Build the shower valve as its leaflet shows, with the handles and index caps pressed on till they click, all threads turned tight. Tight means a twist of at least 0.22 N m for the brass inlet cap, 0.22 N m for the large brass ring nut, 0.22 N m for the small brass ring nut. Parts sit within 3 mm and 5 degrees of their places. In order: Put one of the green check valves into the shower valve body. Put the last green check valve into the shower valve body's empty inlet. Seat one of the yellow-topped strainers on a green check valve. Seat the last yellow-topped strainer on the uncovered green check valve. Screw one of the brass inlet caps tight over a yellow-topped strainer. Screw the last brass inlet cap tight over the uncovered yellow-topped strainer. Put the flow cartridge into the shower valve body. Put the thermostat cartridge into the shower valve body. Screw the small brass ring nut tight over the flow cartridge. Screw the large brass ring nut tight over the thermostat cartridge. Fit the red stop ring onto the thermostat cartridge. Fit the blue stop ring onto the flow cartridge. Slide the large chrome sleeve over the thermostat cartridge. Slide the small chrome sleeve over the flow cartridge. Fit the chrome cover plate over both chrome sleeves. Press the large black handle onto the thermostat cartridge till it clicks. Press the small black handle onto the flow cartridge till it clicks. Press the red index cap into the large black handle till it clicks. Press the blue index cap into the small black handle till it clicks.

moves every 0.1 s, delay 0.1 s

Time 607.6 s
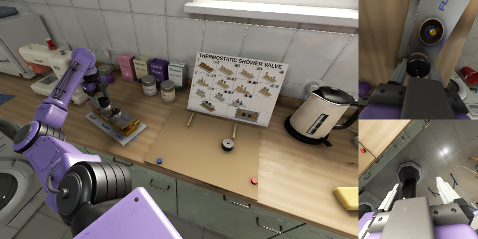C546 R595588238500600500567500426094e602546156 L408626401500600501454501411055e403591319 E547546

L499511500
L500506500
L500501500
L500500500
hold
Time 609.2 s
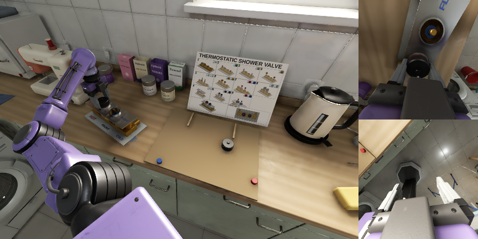C546 R595588238500600500567500426094e602546155 L408626400500600501454501411055e403591319 E547546

hold
hold
hold
hold
L500489499
L500478499
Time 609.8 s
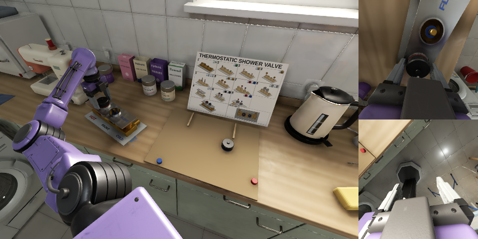C546 R595588238500600500567500426094e602546155 L408626400500600500454500411066e403591319 E547546

L500470500
L501471499
L507480498500499500500
L515490495500498500496
L531497490500496500500
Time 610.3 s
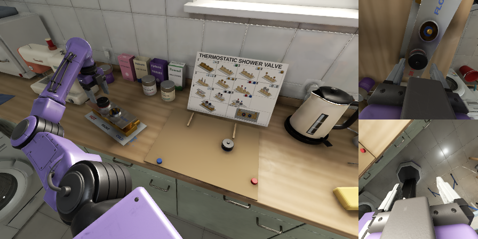C546 R595588238500600500567500426094e602546155 L409616400500600500454500411066e403587320 E547546

L546500485500495500500
L563500480500493500500
L574500476499492500500
L581500474499491499500e502492505
L583500473499491499500e507492512
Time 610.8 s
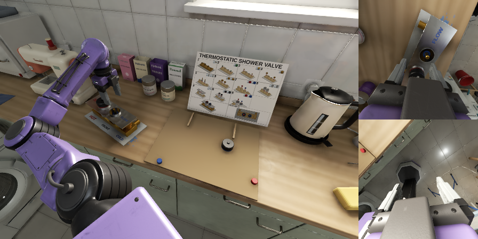C546 R595588238500600500567500426094e602546155 L428616394499600501462500408062e401586318 E547546

L584500473499491499500
L584500472499491499500
L584500472500491499500
L584500472500491499500
L584500472500491499500
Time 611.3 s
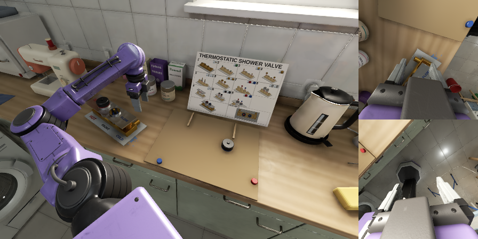C546 R595588238500600500567500426094e602546155 L463616383499600500474500403062e406582325 E547546

L584500473499491499500
L584500473499491499500
L584501473499491499500
L584501472500491499500
L584500472500491499500
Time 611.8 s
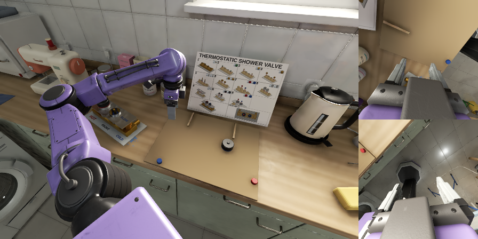C546 R595588238500600500567500426094e602546155 L498616371499600500487500401062e421574339 E547546

L584500473500491499500
L584502473500491499500e572484521
L582512474500491499500
L578523475500492499500
L567537479501493499500
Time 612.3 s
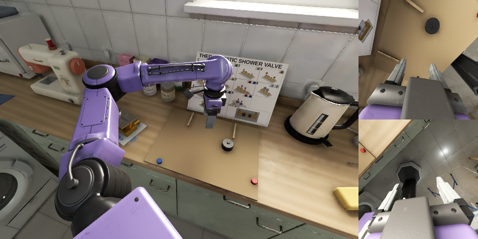C546 R595588238500600500567500426094e602546155 L532617360499600500500500400062e449566350 E547546

L552545483501495499500e550513502
L534542489
L518532494500498498500
L508518498
hold
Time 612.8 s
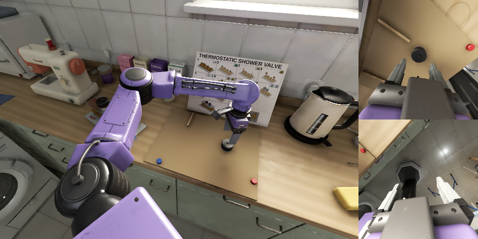C546 R595588238500600500568500426094e602546155 L552632353499600500507500400062e469569351 E547546

L501502500
hold
hold
L500502500
L500505500
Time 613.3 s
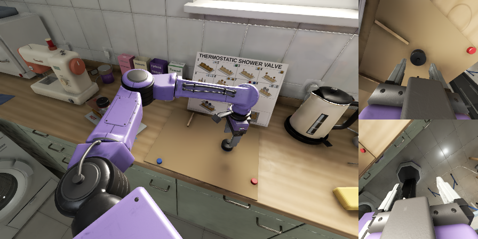C546 R595588238500600500568500426094e602546155 L553635353500600500508500400062e470570351 E547546

L500513500
L500521500
L500525500
L500524500
L500522501e502513501
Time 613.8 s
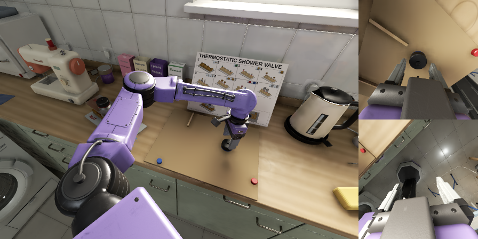C546 R595588238500600500567500426094e602546155 L553641353500600500508500400062e470572351 E547546

L499520500
L499514500
L500508500
hold
hold
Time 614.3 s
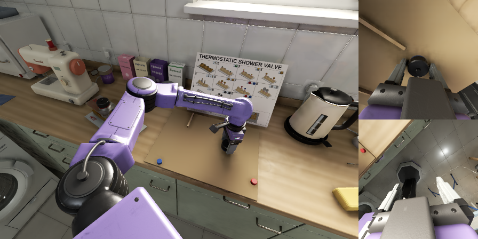C546 R595589238500600500567500426094e602547155 L553649353500600500508500400062e471577351 E547546

hold
L499500500500500500477
hold
hold
L500499500
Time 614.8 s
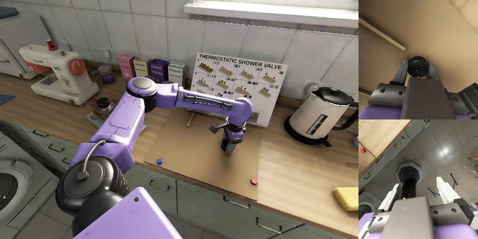C546 R595588238500600500567500426094e602547155 L553649353500600500508500400050e471577351 E547546

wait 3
L500490500
L499478500
L494459502
L486446504e483478500
L472437507e469476499
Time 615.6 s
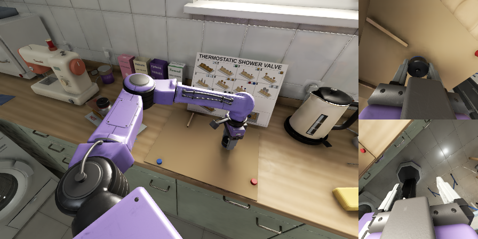C546 R595589238500600500567500426094e602547155 L552640353501600500508500400050e469574351 E547546

L456437511e456480498
L439449516500500501500e441487495
L427465519e432498491
L420482521e428510486
L417492521
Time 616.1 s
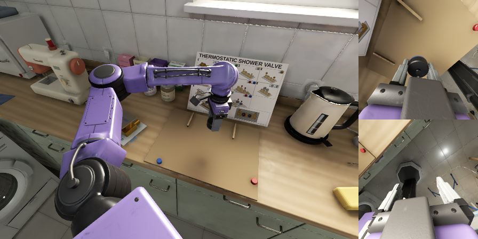C546 R595588238500600500568500426094e602546155 L531618359501600501508501400050e450566350 E547546

L417497522
L417500521
L417500521
L417500521
L417500521
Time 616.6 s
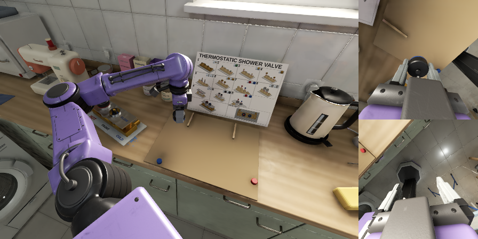C546 R595588238500600500568501426094e602546155 L497617368501600500508500400050e421574339 E547546

L417501522
L417501522
L417500522
L417500521
L417500521
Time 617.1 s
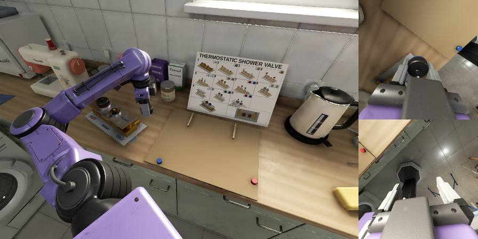C546 R595588238500600500567500426094e602546155 L462617378501600500508500400050e404583323 E547546

L419501521
L423500520
L435501516
L449502512
L467506508
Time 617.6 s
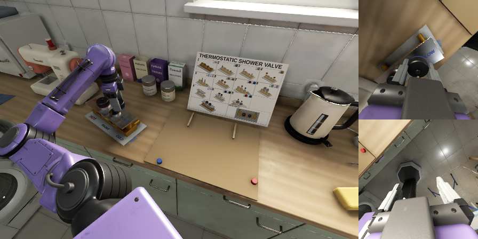C546 R595588238500600500567500426094e603546155 L432617386501600500508500400050e399589314 E547546

L482510505
L493509502
hold
hold
hold
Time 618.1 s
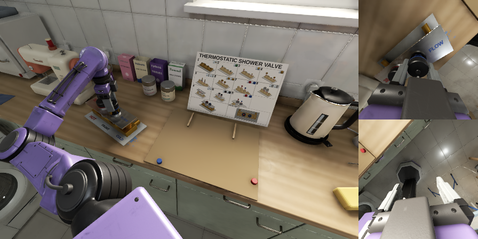C546 R595588238500600500567500426094e602546155 L425620388500600500508500400050e399591312 E547546

L500501499
L500503499
L500507500
L500510500
L500511500
L500512500
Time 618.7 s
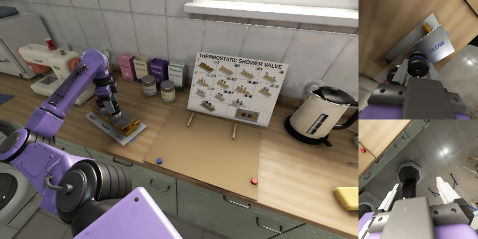C546 R595588238500600500568500426094e602546155 L425623388500600500508500400050e399592312 E547546

L500511500
L500511500
L500511499
L500511499
hold
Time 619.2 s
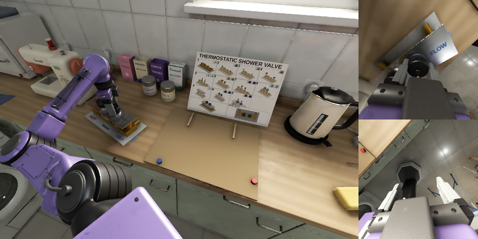C546 R595588238500600500567500426094e602546156 L425626388500600501508501400050e399593311 E547546

hold
L499505500e501505500
L499501499
L499500499
hold
